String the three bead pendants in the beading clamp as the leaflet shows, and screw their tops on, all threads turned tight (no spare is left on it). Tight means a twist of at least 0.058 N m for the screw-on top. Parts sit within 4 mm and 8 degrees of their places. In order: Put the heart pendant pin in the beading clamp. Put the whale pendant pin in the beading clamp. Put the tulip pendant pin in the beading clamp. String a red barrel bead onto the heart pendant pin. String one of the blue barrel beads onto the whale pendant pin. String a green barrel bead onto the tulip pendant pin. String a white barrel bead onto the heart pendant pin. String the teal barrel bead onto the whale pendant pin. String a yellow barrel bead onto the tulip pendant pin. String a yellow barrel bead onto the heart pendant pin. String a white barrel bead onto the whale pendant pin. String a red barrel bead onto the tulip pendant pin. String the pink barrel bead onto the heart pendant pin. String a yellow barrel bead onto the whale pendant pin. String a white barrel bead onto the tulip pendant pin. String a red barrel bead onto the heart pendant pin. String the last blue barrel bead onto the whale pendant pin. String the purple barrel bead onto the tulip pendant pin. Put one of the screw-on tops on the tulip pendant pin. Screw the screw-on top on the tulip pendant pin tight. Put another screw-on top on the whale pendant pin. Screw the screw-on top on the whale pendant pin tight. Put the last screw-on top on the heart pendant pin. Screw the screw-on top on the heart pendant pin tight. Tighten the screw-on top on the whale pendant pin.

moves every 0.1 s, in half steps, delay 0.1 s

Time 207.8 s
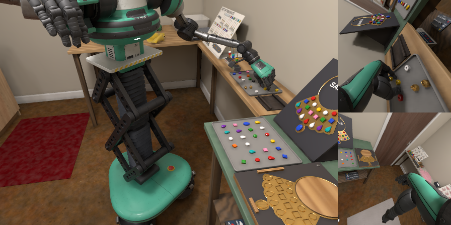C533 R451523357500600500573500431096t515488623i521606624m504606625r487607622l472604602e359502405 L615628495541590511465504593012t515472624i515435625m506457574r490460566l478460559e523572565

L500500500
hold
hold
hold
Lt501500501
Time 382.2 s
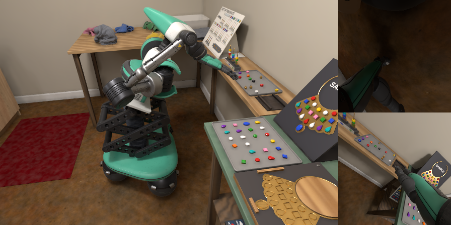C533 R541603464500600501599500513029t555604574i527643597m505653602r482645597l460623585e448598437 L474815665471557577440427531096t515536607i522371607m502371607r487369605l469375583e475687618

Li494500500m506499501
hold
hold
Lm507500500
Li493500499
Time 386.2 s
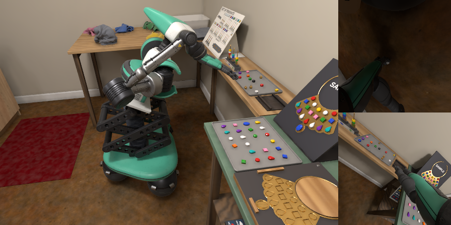C533 R541603464500600501599500513029t555604574i527643597m505653602r482645597l460623585e448598437 L474815665471557577440427531096t515536607i522370607m503369608r487369605l469375583e475687618

Li484502499m514502500
hold
hold
Lm515502500
Li484502499
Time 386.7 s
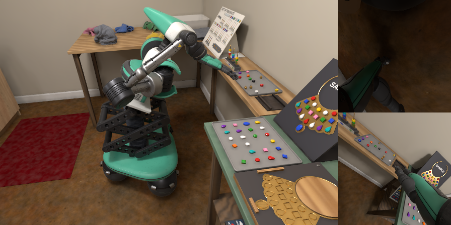C533 R541603464500600501599500513029t555604574i527643597m505653602r482645597l460623585e448598437 L474815665471557577440427531096t515536607i522370607m503369608r487369605l469375583e475687618

hold
Li483502499
Lm515503499
hold
Li483503498m516503499
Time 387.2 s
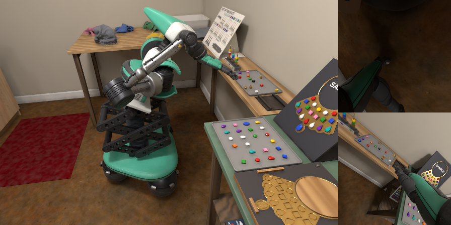C533 R541603464500600501599500513029t555604574i527643597m505653602r482645597l460623585e448598437 L474815665471557577440427531096t515536607i522370607m503369608r487369605l469375583e475687618

hold
hold
Li482502499
hold
Lm517502500
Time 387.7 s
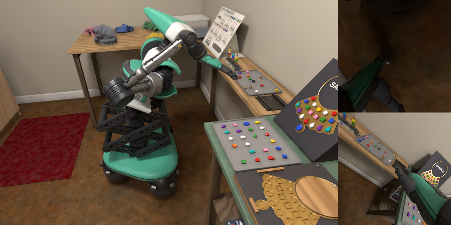C533 R541603464500600501599500513029t555604574i527643597m505653602r482645597l460623585e448598437 L474815665471557577440427531096t515536607i522370607m503370608r487369605l469375583e475687618

hold
Li481503498
Lm517503500
hold
hold
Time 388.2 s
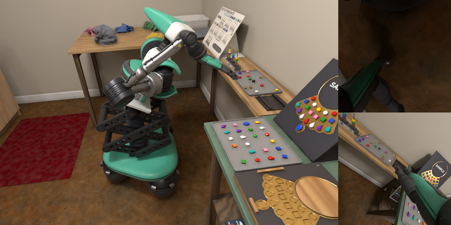C533 R541603464500600501599500513029t555604574i527643597m505653602r482645597l460623585e448598437 L474815665471557577440427531096t515536607i522370607m503370608r487369605l469375583e475687618

Lm518503500
Li480503498
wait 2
Li480502498
Lm519502500
L494500500i479502498e494496521
L492496499e485484574
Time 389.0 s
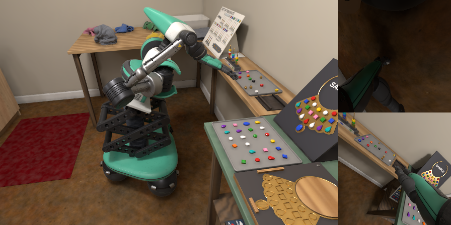C533 R541603464500600501599500513029t555604574i527643597m505653602r482645597l460623585e448598437 L474815665471557577440427531096t515536607i522370607m503369608r487369605l469375583e474686620

L498484501e480472599
L504476502
L504470502i478503497m519504499
L503460503
L507446508m520504499
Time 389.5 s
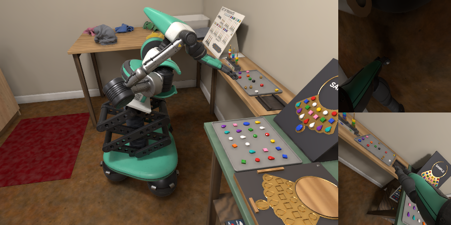C533 R541603464500600501599500513029t555604574i527643597m505653602r482645597l460623585e448598437 L474809665471556577440426531096t515536607i522370607m503369608r487369605l469375583e470678643

L512436511i478503497
L515428514
L516424515
L517426514
L519428515i478503497
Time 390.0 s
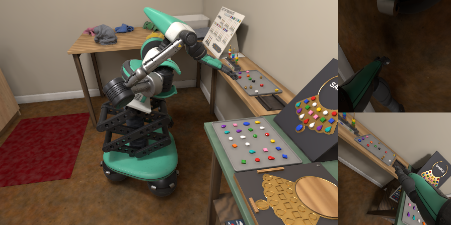C533 R541603464500600501599500513029t555604574i527643597m505653602r482645597l460623585e448598437 L478790668471557577440427531096t515536606i522370607m503370608r487369605l469375583e467662662

L515438514m521504500
L512454511
L508472506
hold
hold
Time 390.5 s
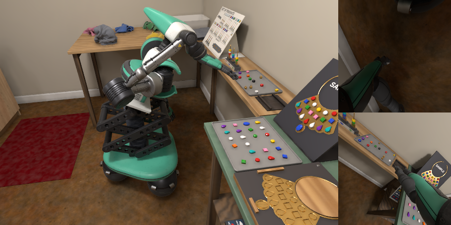C533 R541603464500600501599500513029t555604574i527643597m505653602r482645597l460623585e448598437 L481778671471557577440427531096t515536606i522371607m503370608r487369605l469375583e467653668

hold
Li478503498m522504500
R500496500 L500498500
R497490500e499494496 L503490500e499492498
R497482500e499484493 L504482502e492482497
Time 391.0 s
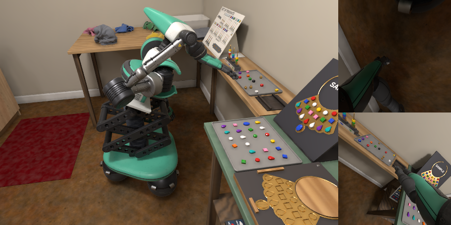C533 R541602464500600501599500513029t555604574i527643597m505653602r482645597l460623585e448598436 L481777671471557577440427531096t515536606i522371607m503370608r487369605l469375583e467652668

R496474498500500497500e496474490 L504474502500500497500e486476493
R497468500e495464488 L502470499m522503499e484470490
R497460500e495452488 L502462499i477502497e481464487
R497456500e495446488 L502456499e480458489
R497450500e497444487 L501450502e481454493
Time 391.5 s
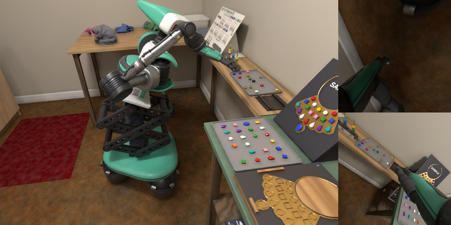C533 R540592464501600501599499513029t555604574i527643597m505653602r482645597l460623585e447587433 L482767671472557577439427531096t515536606i522370607m503369608r487369605l469375583e463643666

R500446500e501444486 L500448500e482452494
R500452500e498446489 L500454500e484458490
R500460500e494450490 L500460500e487462488
R500462500e494450490 L499462498i478503497m522505500e487462488
R500460500e495450491 L500460500e487462488
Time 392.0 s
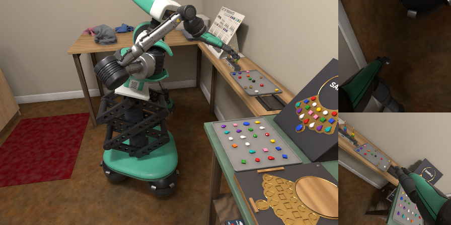C533 R540579464501600501599499513029t555604574i527643597m505653602r482645597l460623585e447572430 L482755671471557577439427531096t515536606i522370607m503369608r487369605l469375583e458631664

R500462500e495450491 L500462500e487462488
R500460500e495452491 L500460500i478503497e488462489
R500460500e495452491 L500460500e488462489
R500462500e495452491 L500462500e490462488
R500458500e498452491 L500458500e488460489
